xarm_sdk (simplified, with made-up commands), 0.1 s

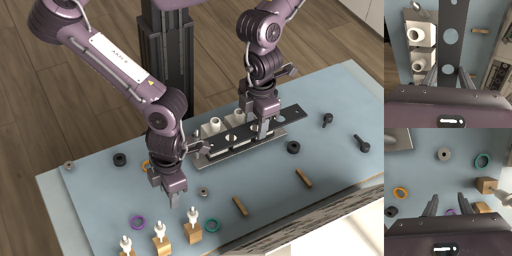R 533 -286 920, 0 0 -100, 100 -1 0, 45. L 502 -35 1008, 1 0 -100, 100 -1 1, 47. Base. Camera 1178 -545 1933, -60 30 -74, 45 89 -1
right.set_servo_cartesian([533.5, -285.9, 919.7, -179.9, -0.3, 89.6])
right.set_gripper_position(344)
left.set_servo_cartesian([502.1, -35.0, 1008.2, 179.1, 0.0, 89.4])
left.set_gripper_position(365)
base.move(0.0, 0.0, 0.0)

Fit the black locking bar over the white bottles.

right.set_servo_cartesian([533.5, -285.8, 919.7, -180.0, -0.3, 89.6])
left.set_servo_cartesian([457.8, -35.1, 1033.7, 179.8, -0.2, 89.4])
left.set_gripper_position(282)
